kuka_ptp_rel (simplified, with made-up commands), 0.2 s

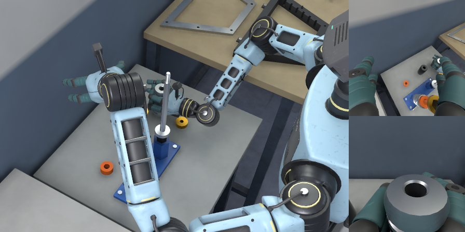R joints 66 43 -117 99 -34 -77 -142, 586 -222 769, 99 -11 -8, -11 -99 0, 0, tips 19 23 106, 19 34 131, -19 33 131, -19 16 109. L joints 74 37 -37 98 -103 81 -81, 586 104 1114, 55 -58 -61, -68 -73 8, 112, tips 19 66 131, 19 -66 131, -19 -66 131, -19 66 131. Torso joints 598. Base. Camera 211 811 1897, 17 -65 -74, -94 -34 8

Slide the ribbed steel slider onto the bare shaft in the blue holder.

R: PTP_REL {A1 4.11, A2 4.15, A3 0.74, A4 6.72, A5 1.30, A6 2.00, A7 -3.83}
L: PTP_REL {A1 -0.08, A2 0.15, A3 0.09, A4 0.24, A5 0.06, A6 0.00, A7 0.08}
